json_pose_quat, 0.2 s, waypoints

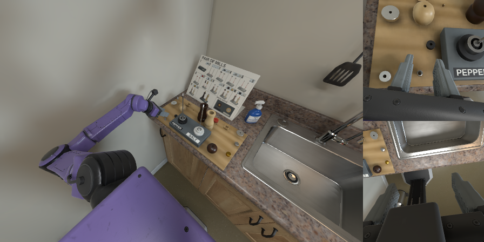R 552 -199 487, 0 0 -100, 0 -100 0, 94. L 440 478 80, 68 -14 -72, -20 -98 0, 36. Base. Head 41 49. Camera 109 52 603, 50 43 -75, 66 -75 0
{"right": {"position": [0.552, -0.199, 0.487], "rotation": [0.000, 1.000, 0.001, 0.001], "gripper": 0.094}, "left": {"position": [0.440, 0.478, 0.080], "rotation": [0.040, 0.923, -0.094, 0.372], "gripper": 0.036}, "base": [0.000, 0.000, 0.000], "head": [0.716, 0.849]}

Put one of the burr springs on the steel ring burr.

{"right": {"position": [0.553, -0.199, 0.487]}, "left": {"position": [0.440, 0.478, 0.075], "rotation": [0.039, 0.923, -0.093, 0.372]}, "base": [0.000, 0.000, -0.001]}
